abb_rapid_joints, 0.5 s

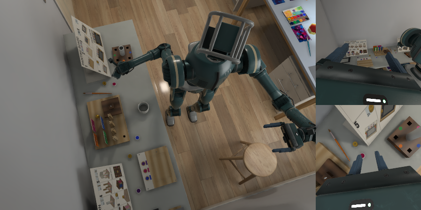R joints -54 -8 85 122 -153 87 52, -168 -565 157, -33 -38 -86, -84 53 9, 38. L joints 67 30 -18 78 -55 88 -57, 503 140 578, -9 -99 -7, -97 11 -24, 110. Torso joints 501. Base. Camera 561 -428 1571, -29 8 -95, 18 98 3
T_ROB_R: MoveAbsJ [-53.9,-7.8,85.1,122.5,-152.6,86.8,52.0], vmax, fine, tool0;
T_ROB_R: g_MoveTo 38.0;
T_ROB_L: MoveAbsJ [66.6,30.2,-17.6,77.6,-55.2,88.1,-57.3], vmax, fine, tool0;
T_ROB_L: g_MoveTo 110.0;
Set_torso [501.1];
Set_base [0.0,0.0,0.0];

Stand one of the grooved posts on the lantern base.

T_ROB_R: MoveAbsJ [-49.8,8.7,76.6,123.7,-150.2,95.2,52.6], vmax, fine, tool0;
Set_base [0.0,0.1,0.0];
